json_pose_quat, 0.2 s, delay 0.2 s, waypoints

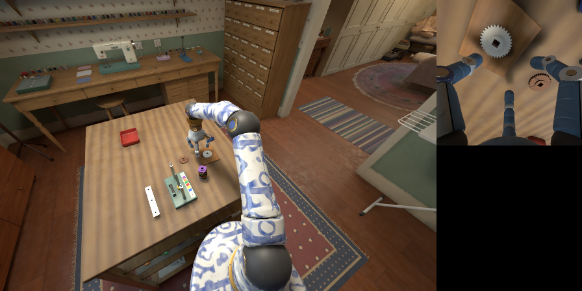R 645 59 54, 0 0 -100, -24 97 0, 78, tips 0 -53 147, 38 22 145, -38 22 145. Base. Camera 18 129 719, 67 -19 -72, -28 -96 0
{"arm": {"position": [0.645, 0.059, 0.054], "rotation": [0.001, 0.123, -0.992, 0.000], "gripper": 0.078, "thumb": [0.000, -0.053, 0.147], "index": [0.038, 0.022, 0.145], "middle": [-0.038, 0.022, 0.145]}, "base": [0.000, 0.000, 0.000]}

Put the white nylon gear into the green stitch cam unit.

{"arm": {"position": [0.649, 0.023, 0.048], "rotation": [0.001, 0.123, -0.992, 0.003], "gripper": 0.058, "thumb": [0.000, -0.038, 0.141], "index": [0.031, 0.018, 0.138], "middle": [-0.030, 0.017, 0.137]}}
